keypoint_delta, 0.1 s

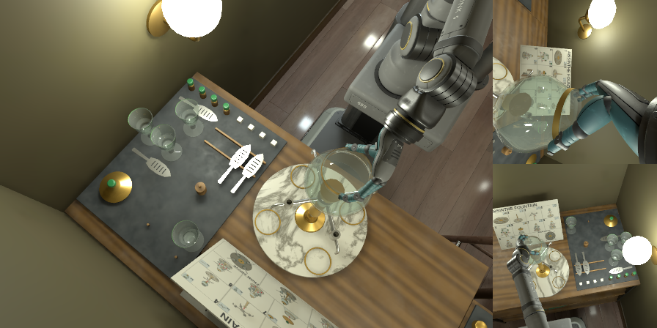R 185 616 205, -59 81 7, -13 -1 -99, 81, tips 14 -15 102, 19 84 105, 4 84 106. Base. Camera 1044, 0 94 34, 100 0 0

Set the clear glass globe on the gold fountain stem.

R499502499498500491500501510t495517503i498468501m500487500 B500500500
